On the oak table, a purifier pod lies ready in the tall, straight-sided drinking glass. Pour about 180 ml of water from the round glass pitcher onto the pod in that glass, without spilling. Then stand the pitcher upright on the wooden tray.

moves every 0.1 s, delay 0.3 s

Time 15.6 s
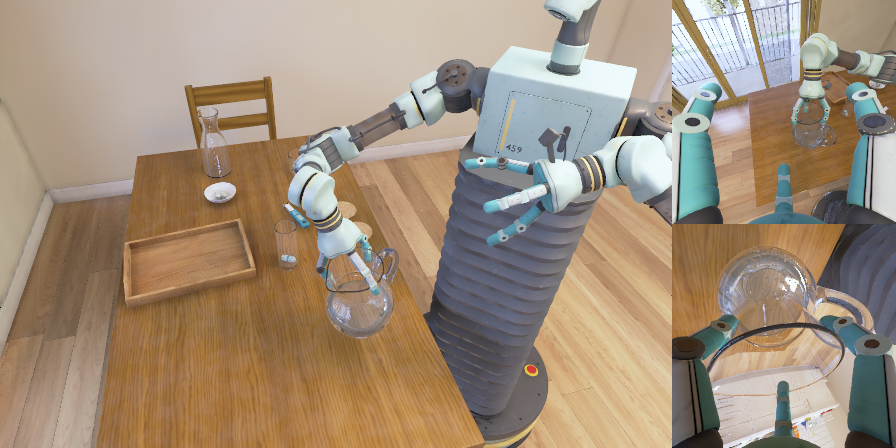C540 R512686431542590492591458500110t500435647i549523647m440533648e492653503 L565621410406535498483461591142t500582647i571459647m429459647e669633374

R482496530506520488500e500504530
R482496531505520488500e501504532
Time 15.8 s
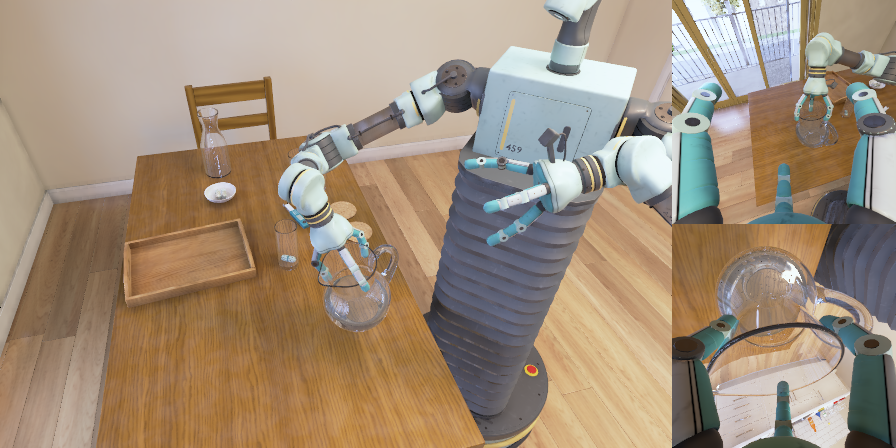C540 R509686435546588490587453487110t500435647i549522647m439533648e492655508 L565621410406535498483461591142t500582647i571459647m429459647e669634374

R483496533504520487500e503504533
R483496534503520486500e505504535
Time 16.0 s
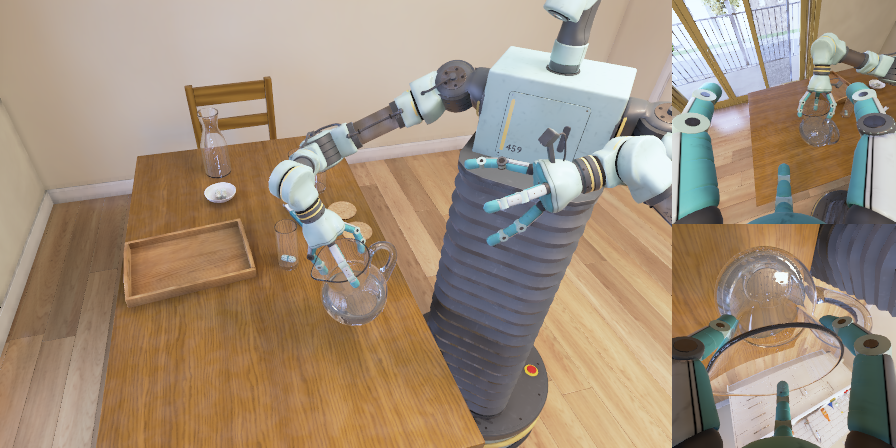C540 R506686439550586487582448475110t500434647i549522647m439533648e492656513 L565621410406535498483461591142t500582647i571459647m429459647e669633374

R484497536503520486500e507505537
R484498537502520486500e508505538
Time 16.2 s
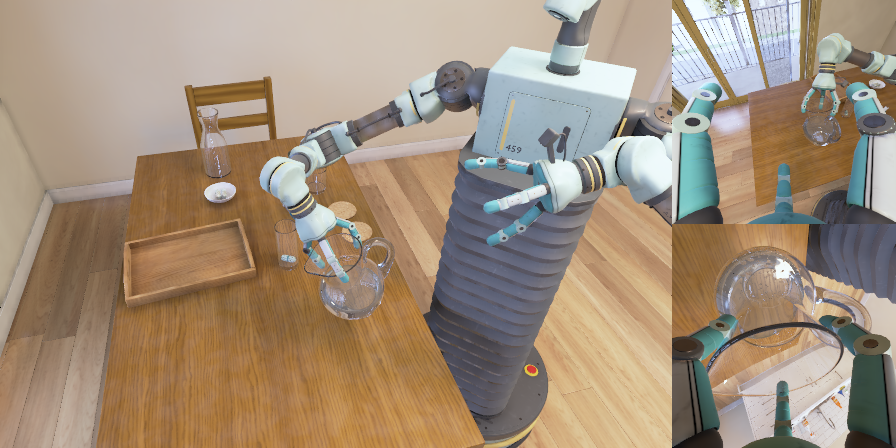C540 R503687444553583483575444465110t500434647i549522648m439532648e492657519 L565621410406535498483461591142t500582647i571459647m429459647e669634374

R485498538501520486500e510505539
R486498539500520486500e513506539
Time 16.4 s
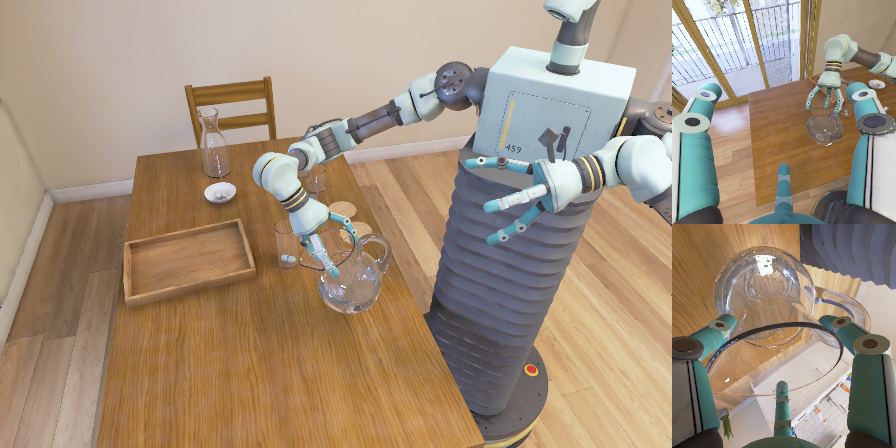C540 R500687450557579478566440455110t500434647i549522648m439532648e493659526 L565621410406535498483461591142t500582647i571459647m429459647e670633374

R487498541499520485500e516507539
R488498542498520485500e519509538
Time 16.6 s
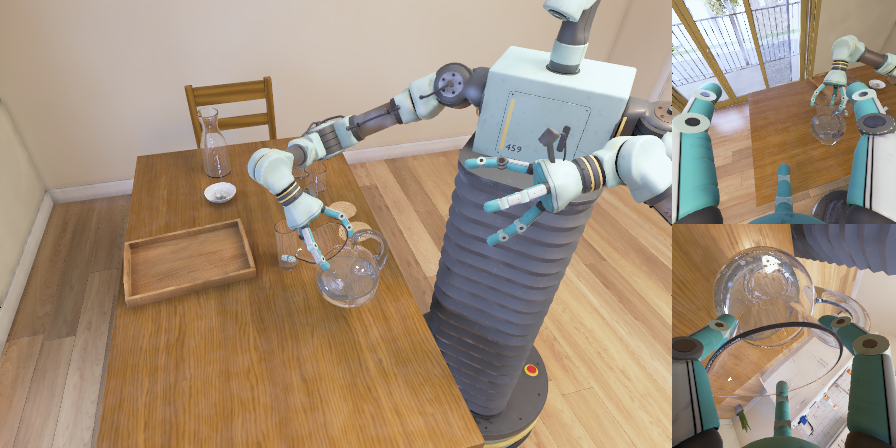C540 R497688455559576472556437447110t500434647i549521648m439532648e495660533 L565621410406535498483461591142t500582647i571459647m429459647e670634374

R489499543497520485500e522510537
R491499543496520485500e525512535
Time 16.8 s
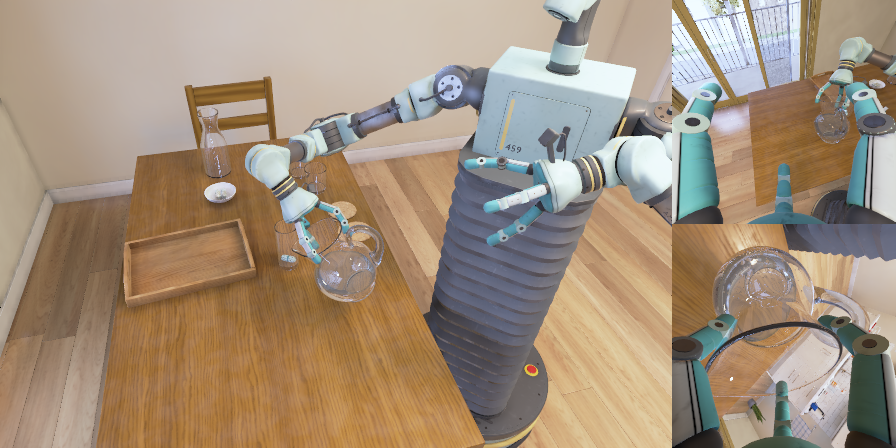C540 R494689461560572465545433441110t500433647i549521648m439531648e497661540 L565621410406535498483461591142t500582647i571459647m429459647e670634374

R493500542496520485500e527513532
R495500539495518486500e526512528
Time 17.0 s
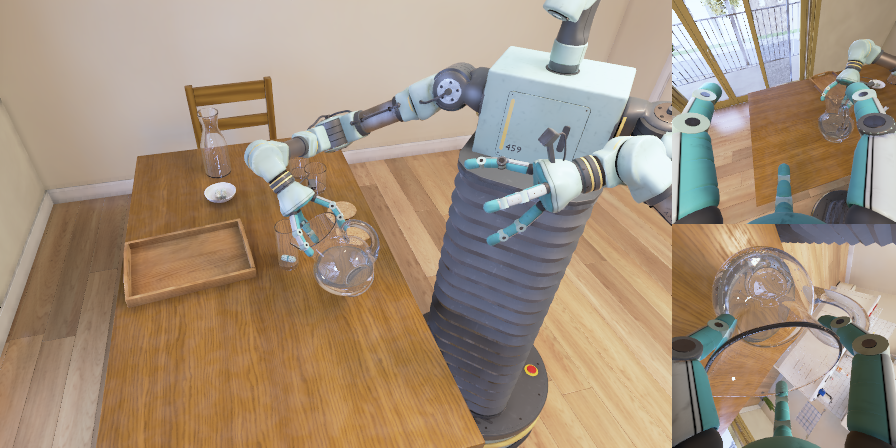C540 R492690468560567457533430437110t500433646i548521648m439531648e501663548 L565621410406535498483461591142t500582647i571459647m429459647e670634374

R496500535495516488500e524511523
R498498529495512490500e519509516
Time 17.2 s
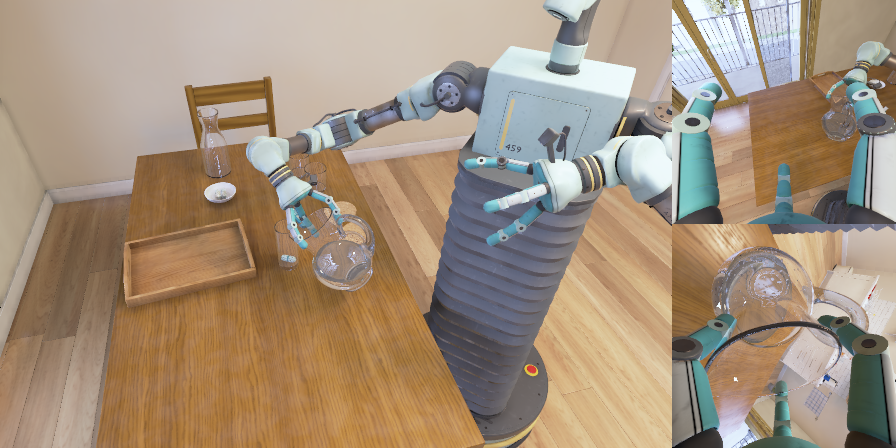C540 R490691475559562449521427435110t500433646i548521648m439531648e505665554 L565621410406535498483461591142t500582647i571459647m429459647e670634374

R499497522496509492500e514506511
R501495513497505493500e507503505
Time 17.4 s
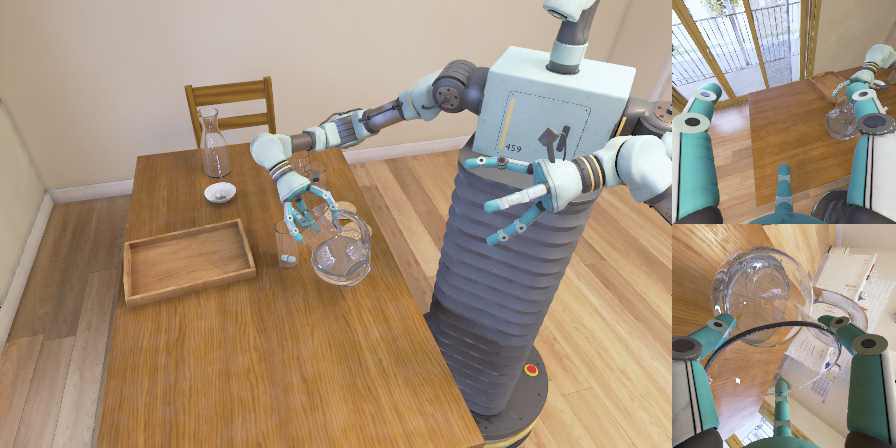C540 R488692482556558441508425435110t500432646i548521648m438530648e510668560 L565621410406535498483461591142t500582647i571459647m429459647e670634374

R502495506e502501501
Re499500498
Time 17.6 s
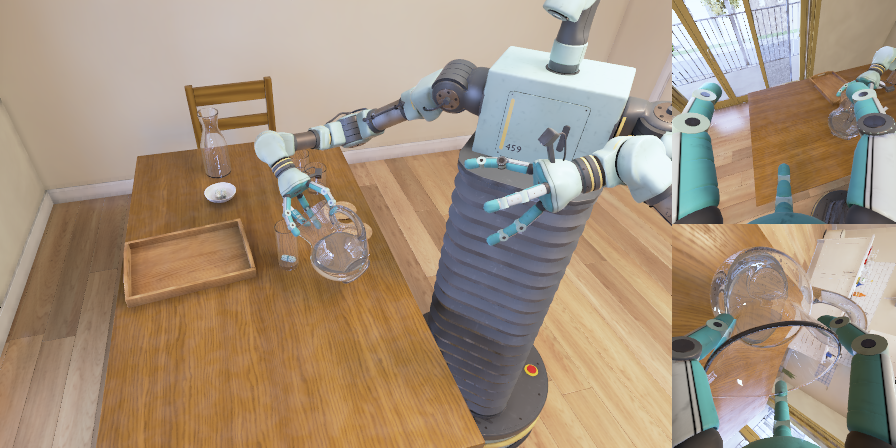C540 R487693487553554435500423436110t500432646i548521648m438530648e515670564 L565621410406535498483461591142t500582647i571459647m429459647e670634374

R502493501497500495500
R502493501496500494500
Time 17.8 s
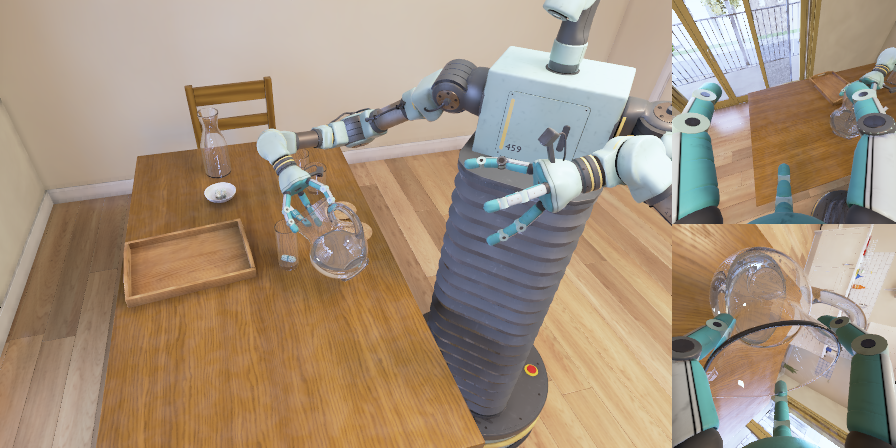C540 R487693490552553433495423436110t500432646i548521648m439530648e517671566 L565621410406535498483461591142t500582647i571459647m429459647e670634374

hold
hold
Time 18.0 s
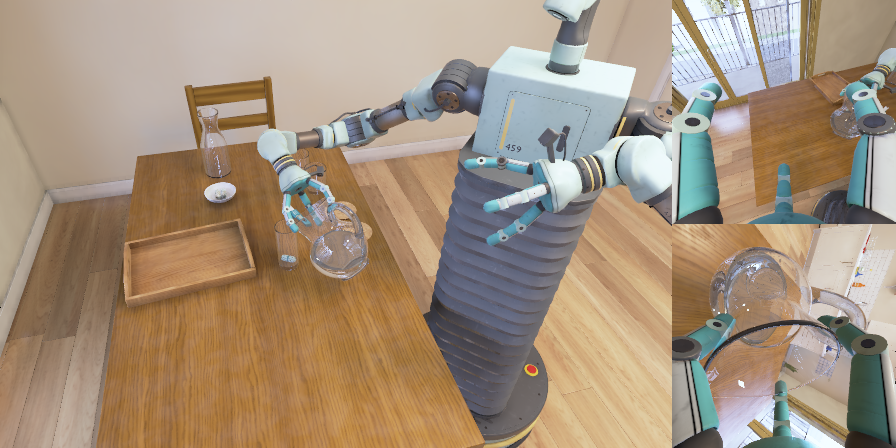C540 R487694490552552432494423436110t500432646i548521648m439530648e517671566 L565621410406535498483461591142t500582647i571459647m429459647e670634374

R503494501497500495500
hold
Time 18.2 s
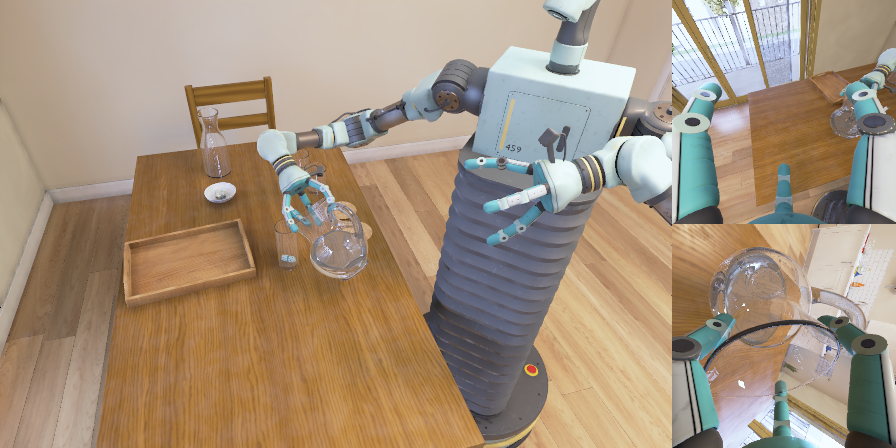C540 R487693490552552432494423437110t500432646i548521648m439530648e517671566 L565621410406535498483461591142t500582647i571459647m429459647e670634374

R503493501497500495500
R502493501
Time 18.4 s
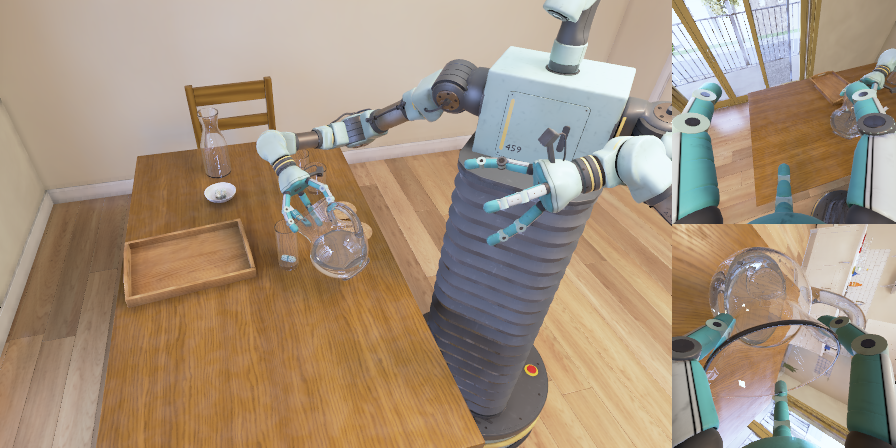C540 R487693490552551432493422437110t500431646i548521648m439530648e517671566 L565621410406535498483461591142t500582647i571459647m429459647e670634374

hold
hold
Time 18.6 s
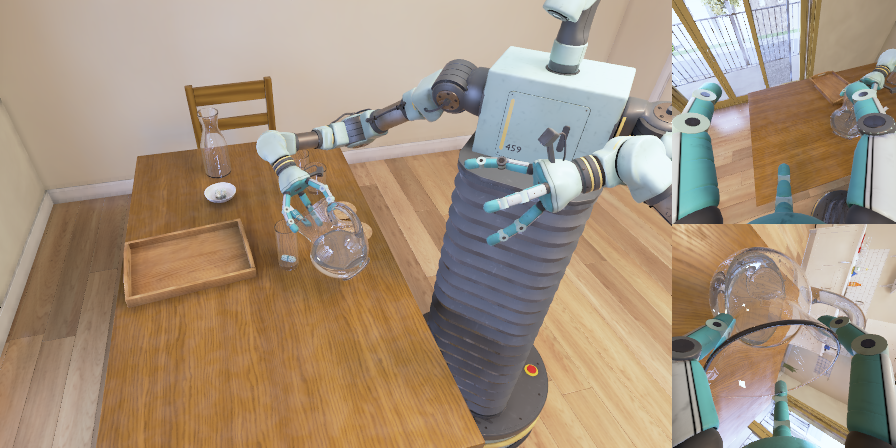C540 R487693490553550431492422437110t500431646i548521648m439530648e517671566 L565621410406535498483461591142t500582647i571459647m429459647e670634374

R499494503494499493500
R496494504492499489500
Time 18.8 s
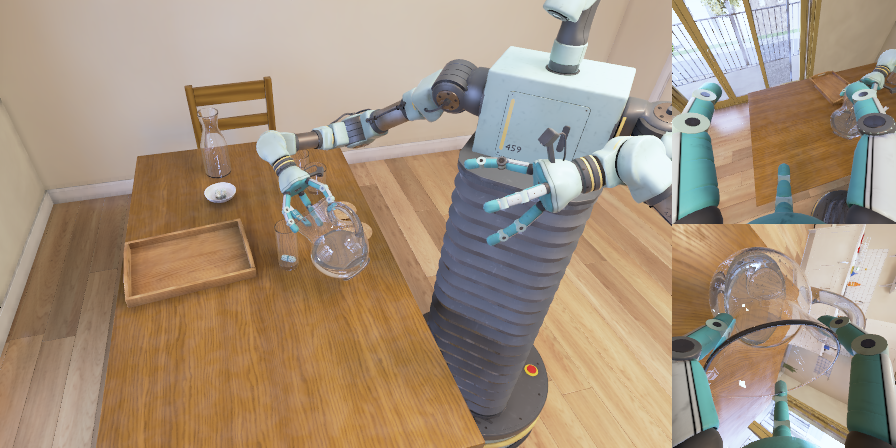C540 R487693490553550431492422437110t500431646i548521648m439530648e517671565 L565621410406535498483461591142t500582647i571459647m429459647e670634374

R492495506490499487500
R491496507490499486500
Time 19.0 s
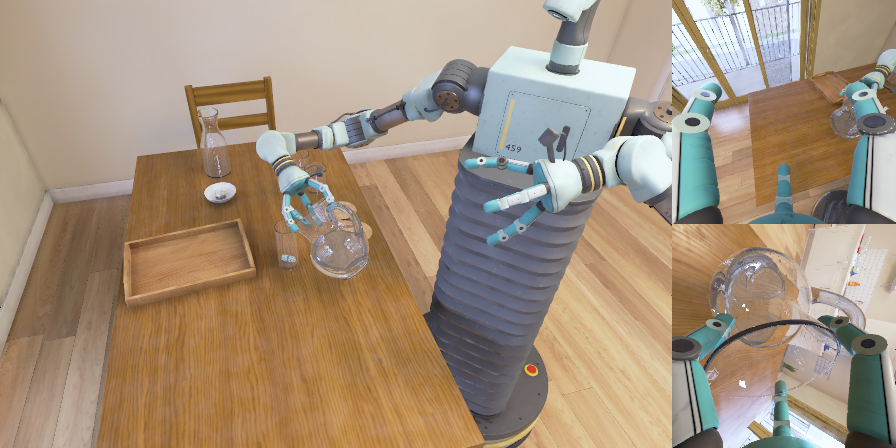C540 R487693490553550431492422438110t500431646i548521648m439530648e517671565 L565621410406535498483461591142t500582647i571459647m429459647e670634374

R490497508490499486500
R491496508491499486500
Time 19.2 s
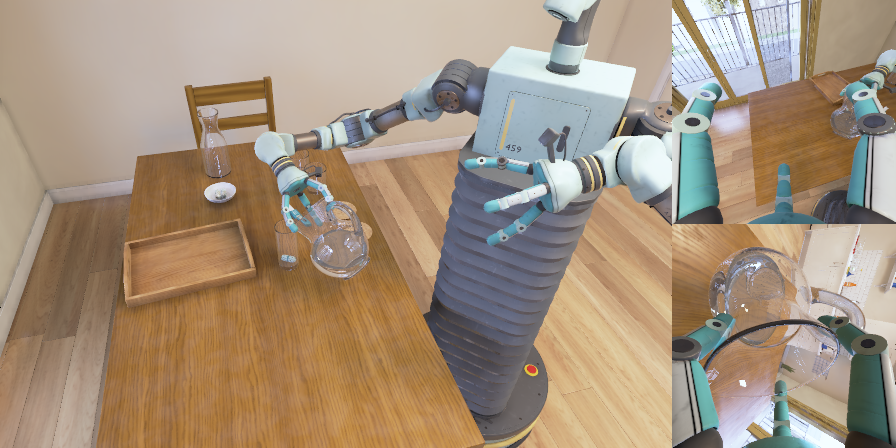C540 R486693490555546430490421440110t500431646i548520648m439529648e516671565 L565621410406535498483461591142t500582647i571459647m429459647e670634374

R493493507491499486500
R495491505491500486500
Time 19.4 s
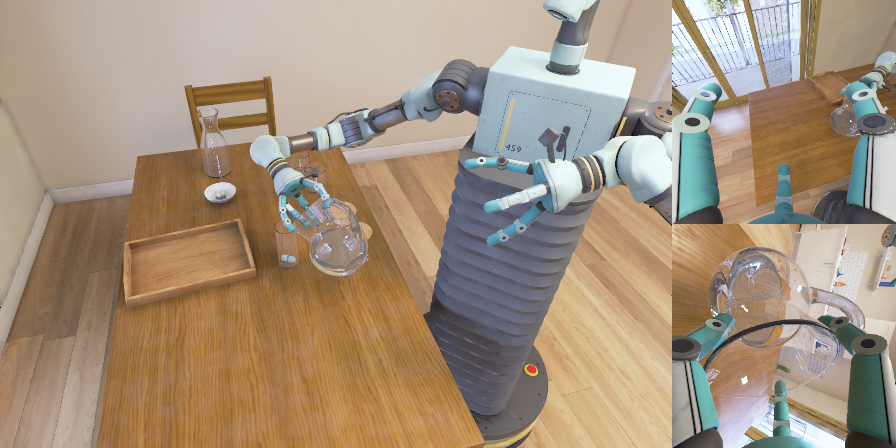C540 R484694491558540429486419443110t500431646i548521648m439529648e514670564 L565621410406535498483461591142t500582647i571459647m429459647e670634374

R498490504492500487500
R500491502493500489500
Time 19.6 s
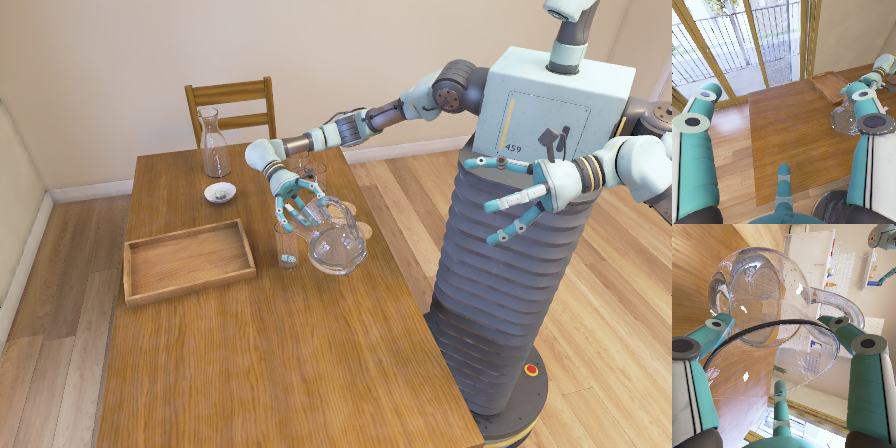C540 R482694492560534428482418446110t500431646i547520648m438529648e512668562 L565621410406535498483461591142t500582647i571459647m429459647e670634374

R501491502
R502491501495500492500
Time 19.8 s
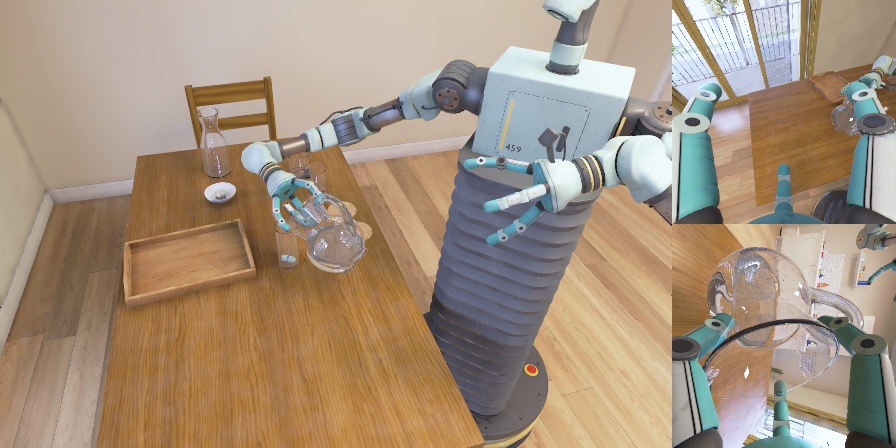C540 R480694493562528427477417448110t500430646i547520648m438529648e510667561 L565621410406535498483461591142t500582647i571459647m429459647e670634374

R502491502495500492500
R503491501495500492500
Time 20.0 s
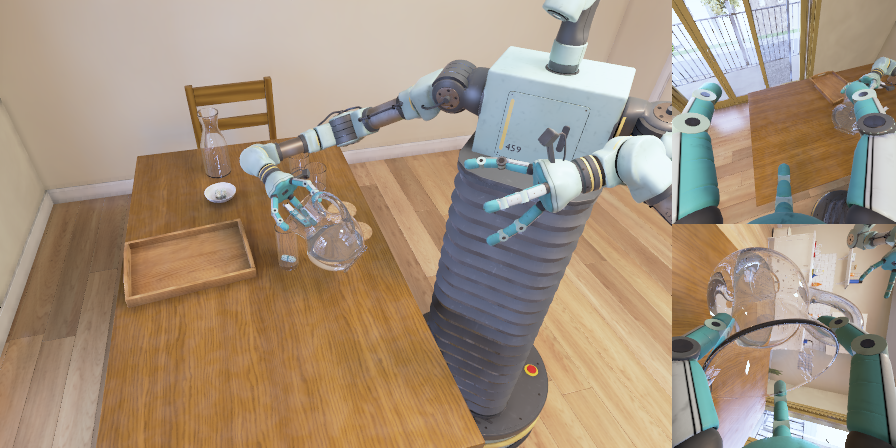C540 R479694494563524426474417451110t500430646i547520648m438529648e509666560 L565621410406535498483461591142t500582647i571459647m429459647e670634374

R502491501495500492500
R502491501495500492500
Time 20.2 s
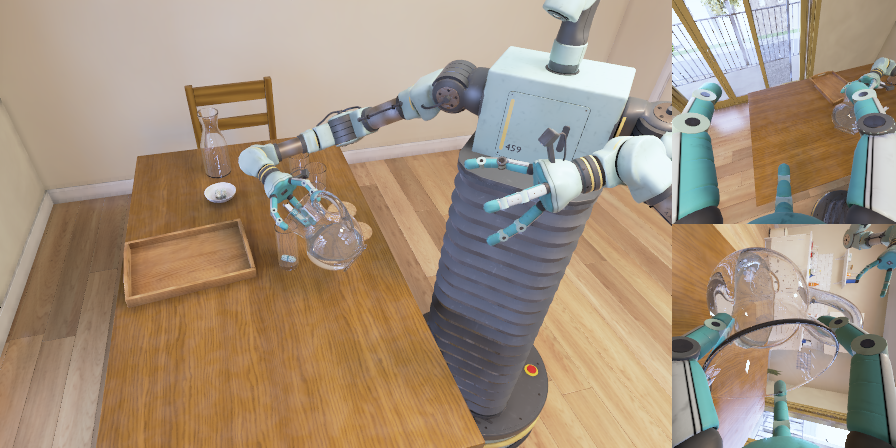C540 R479693494564523426473417451110t500430646i547520648m438529648e508666559 L565621410406535498483461591142t500582647i571459647m429459647e670634374

R502491501495500492500
R503491501494500492500
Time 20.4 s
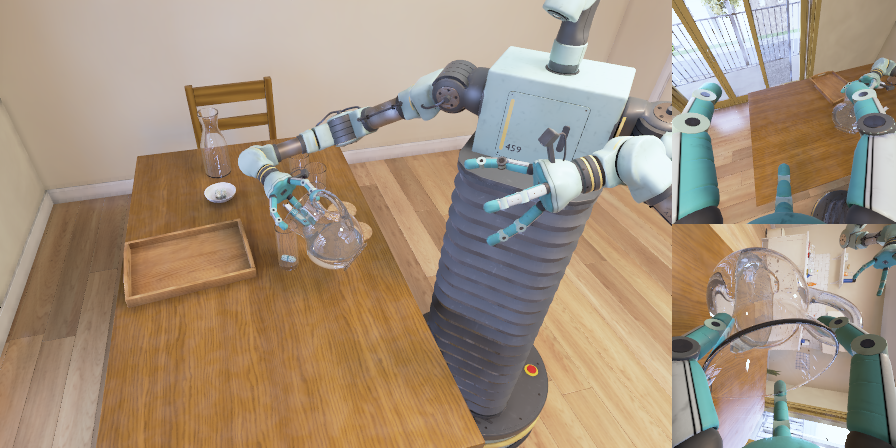C540 R479693494564521426471417452110t500430646i547520648m438529648e507665559 L565621410406535498483461591142t500582647i571459647m429459647e670634374

R503491501494500492500
R503490501495500491500
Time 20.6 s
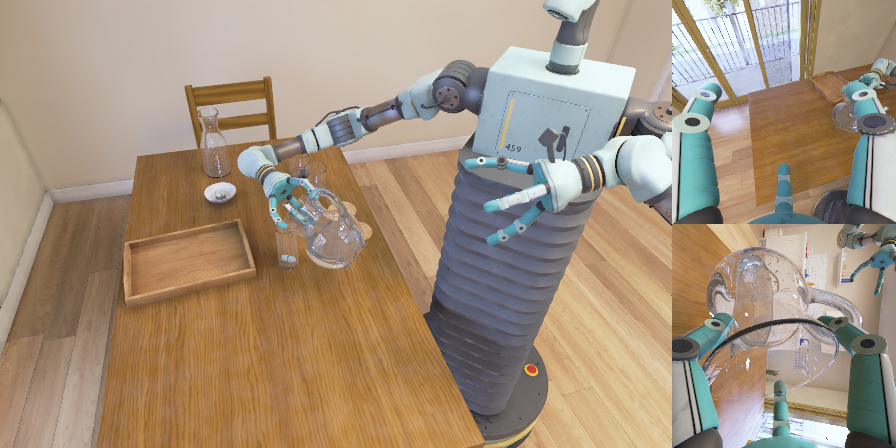C540 R478693494564519426470417453110t500430646i547520648m438528648e507665558 L565621410406535498483461591142t500582647i571459647m429459647e670634374

R503490501495500491500
R503491502495500492500
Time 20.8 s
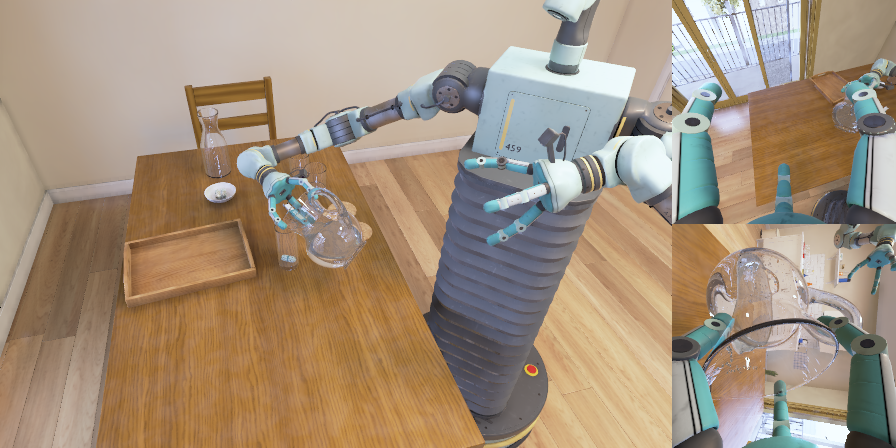C540 R478693494564517425469417454110t500430646i547520648m438528648e506665558 L565621410406535498483461591142t500582647i571459647m429459647e670634374

R503491502495500492500
R502492501495500492500
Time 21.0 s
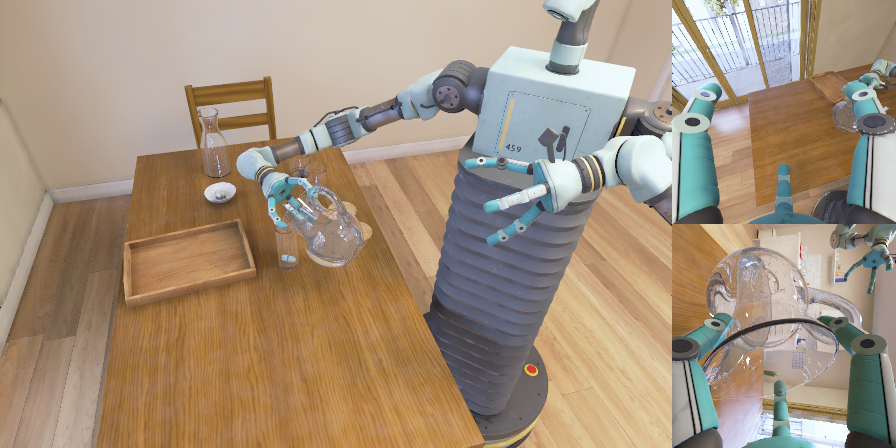C540 R478692495565515425467417455110t500430646i547520648m438528648e506665557 L565621410406535498483461591142t500582647i571459647m429459647e670634374

R503491501494500491500
R503491501494500491500
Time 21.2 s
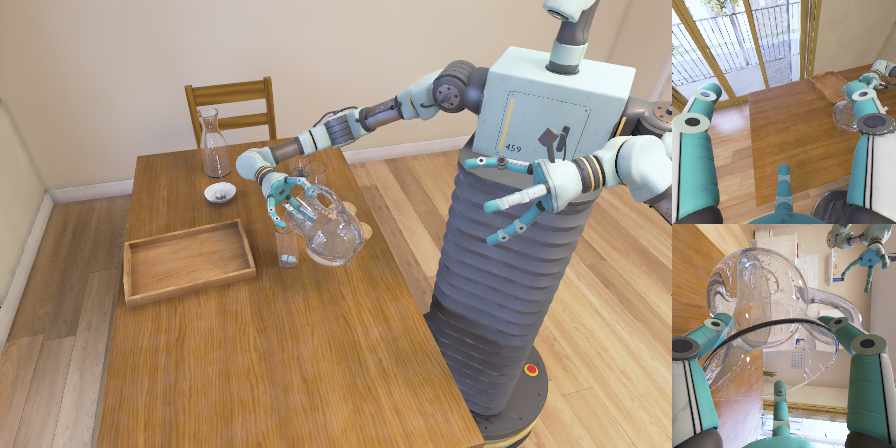C540 R477692495565513425466417456110t500430646i547520648m438528648e505664556 L565621410406535498483461591142t500582647i571459647m429459647e670634374

R503491501494500491500
R503490501494500491500
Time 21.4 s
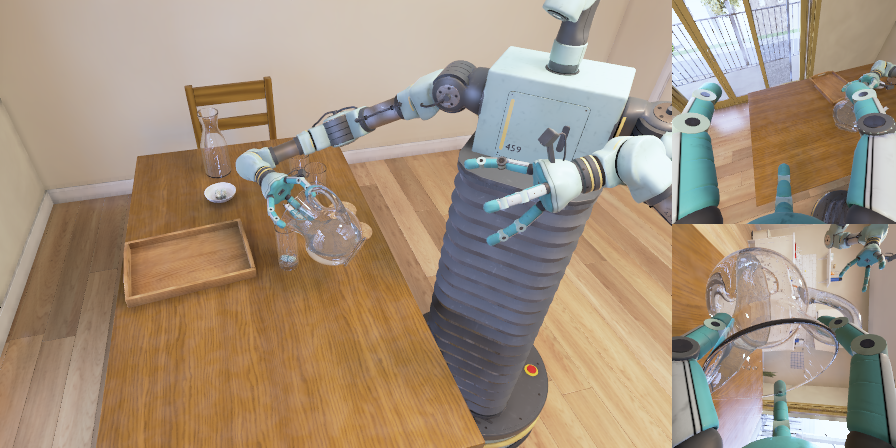C540 R477692495565512425464417456110t500430646i547520648m438528648e505664556 L565621410406535498483461591142t500582647i571459647m429459647e670634374

hold
R504490501495500492500
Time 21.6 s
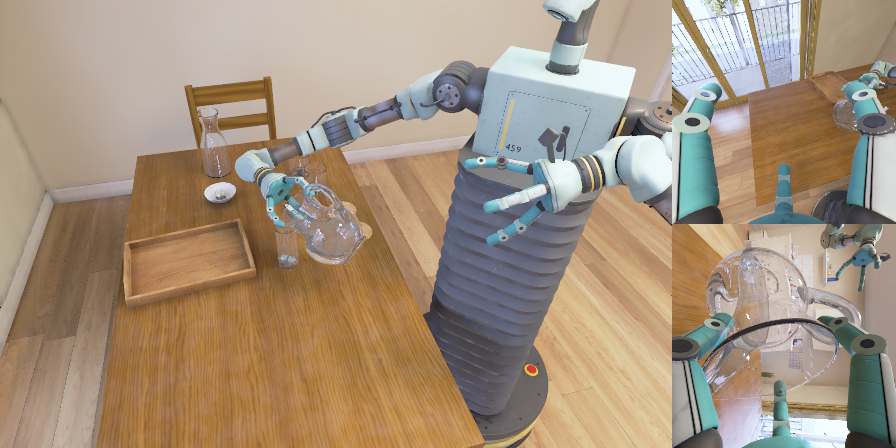C540 R477692495565509425463418458110t500430646i547520648m438528648e504664555 L565621410406535498483461591142t500582647i571459647m429459647e670634374

hold
R505491500496500493500
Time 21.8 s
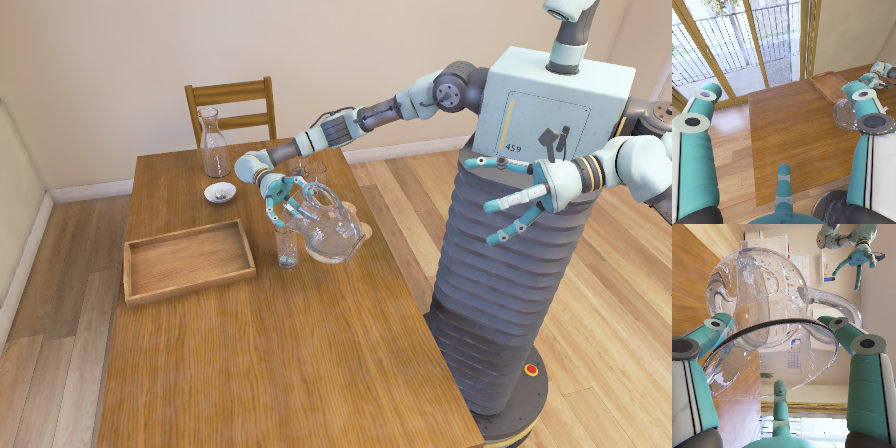C540 R476692496566507425461418459110t500430646i547520648m438528648e503663553 L565621410406535498483461591142t500582647i571459647m429459647e670634374

hold
hold
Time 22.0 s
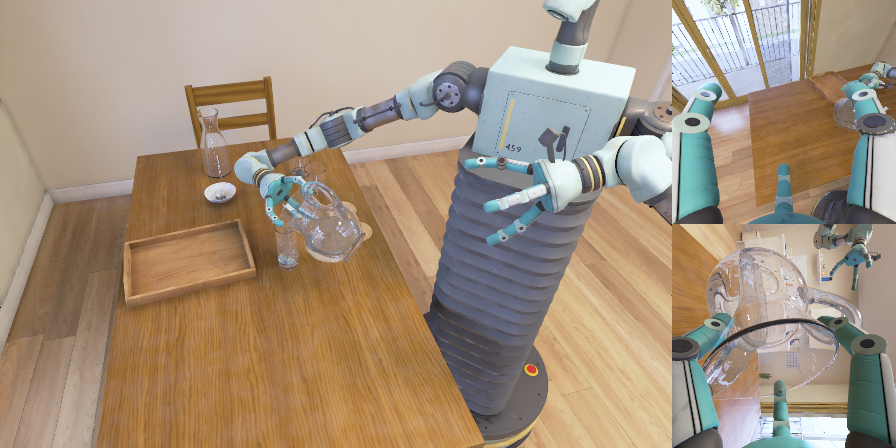C540 R476691496566505425460418460110t500430646i547520648m438528648e503663553 L565621410406535498483461591142t500582647i571459647m429459647e670634374

hold
R506492499497500495500
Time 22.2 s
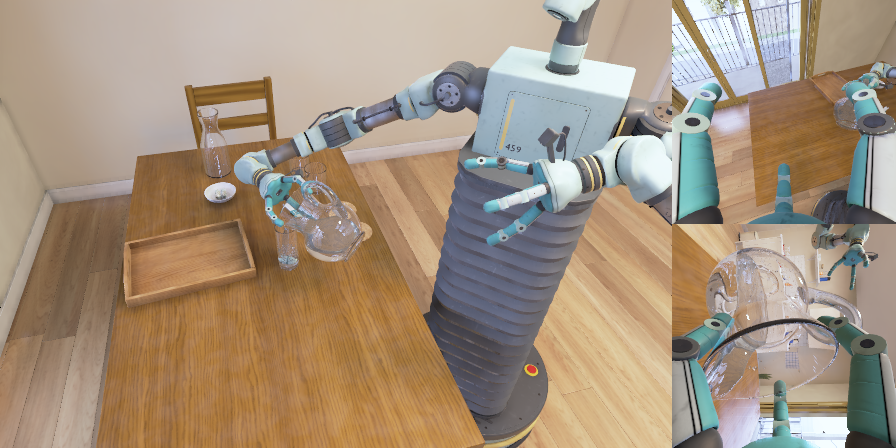C540 R476691496566504425459418460110t500430646i547520648m438528648e502663552 L565621410406535498483461591142t500582647i571459647m429459647e670634374

R508494498498499498500
R511495497501499502500
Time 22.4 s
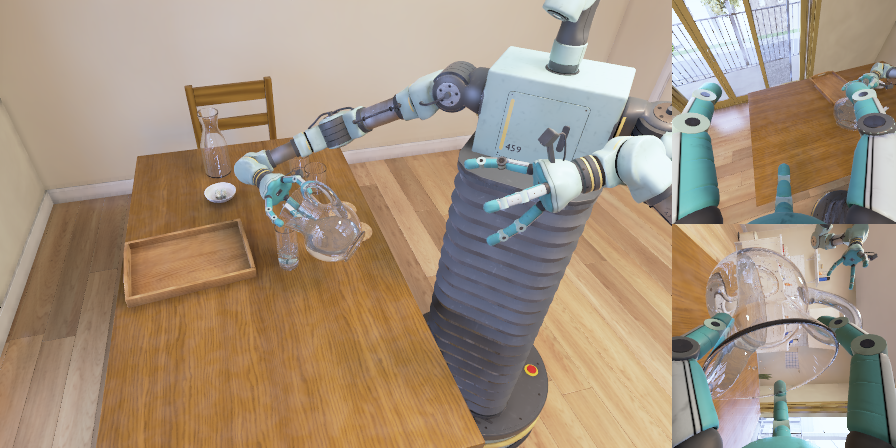C540 R476691496566504425459418460110t500430646i547520648m438528648e502663552 L565621410406535498483461591142t500582647i571459647m429459647e670634374

R515496495504500506500
R518496493506500510500
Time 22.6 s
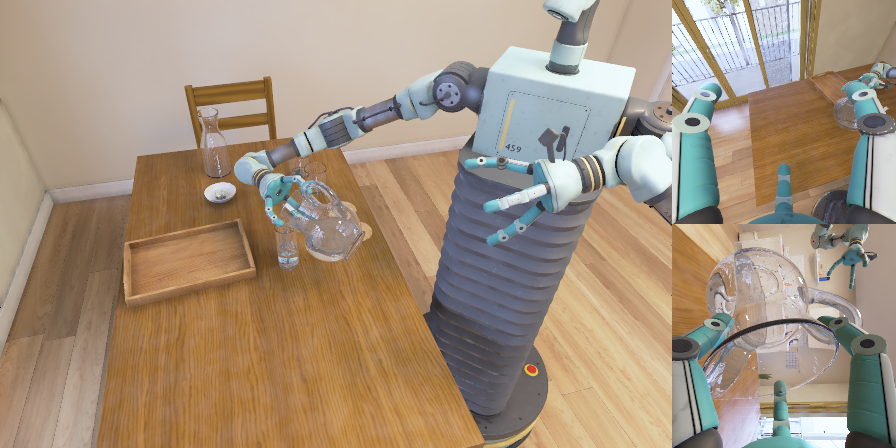C540 R476691496566504425459418460110t500430646i547520648m438528648e502663552 L565621410406535498483461591142t500582647i571459647m429459647e670634374

R521493490507500512500e523512520
R523490489507500512500e522512517
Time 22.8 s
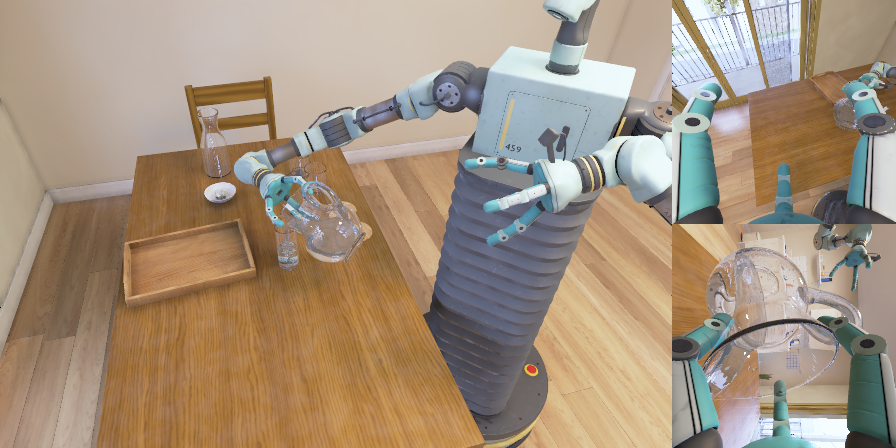C540 R476691495566507425461418458110t500430646i547520648m438528648e503663553 L565621410406535498483461591142t500582647i571459647m429459647e670634374

R522486489505501511500e520512514
R520485490504501508500e516510509
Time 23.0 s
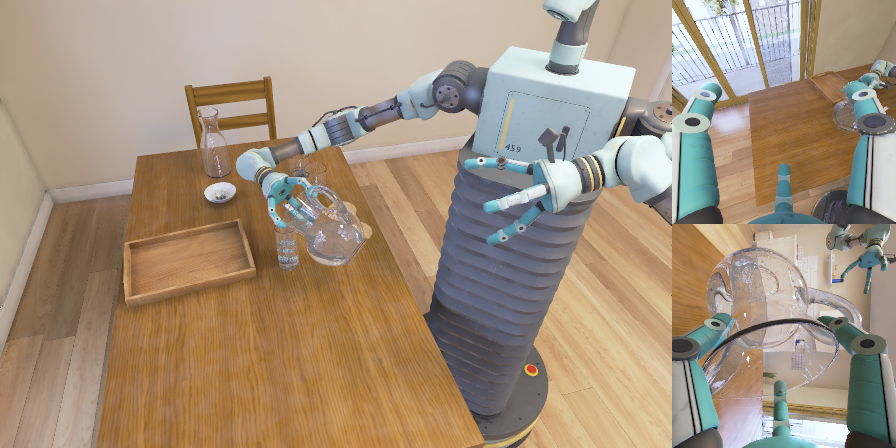C540 R478692494565516426468417454110t500430646i547520648m438528648e506664558 L565621410406535498483461591142t500582647i571459647m429459647e670634374

R514487493e509506504
R508490497499500499500e503503500
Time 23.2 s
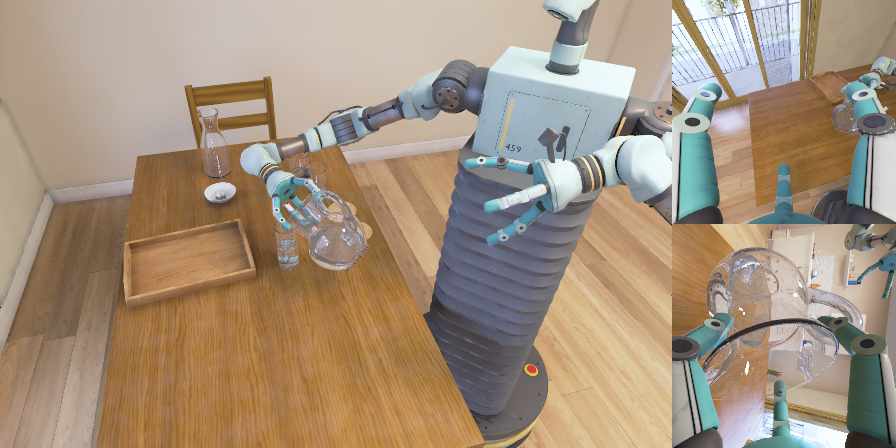C540 R482692493563527427476417449110t500430646i547520648m438528648e510667562 L565621410406535498483461591142t500582647i571459647m429459647e670634374

Re500501498
R502494501
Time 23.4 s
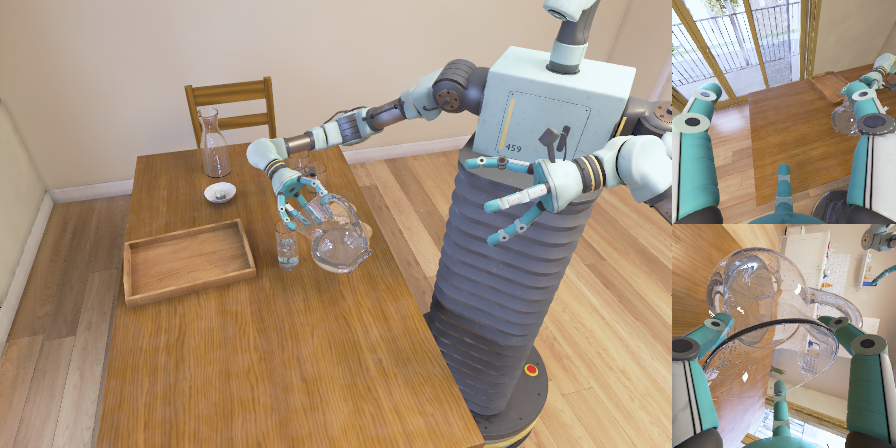C540 R485691491560535428483418446110t500430646i547520648m438528648e513668564 L565621410406535498483461591142t500582647i571459647m429459647e670634374

hold
hold
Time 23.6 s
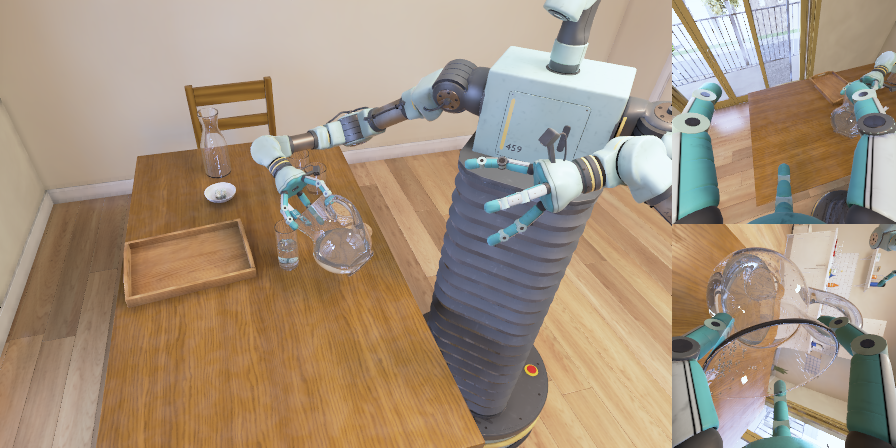C540 R486690490559538429485418444110t500430646i547520648m438528648e515669565 L565621410406535498483461591142t500582647i571459647m429459647e670634374

hold
hold
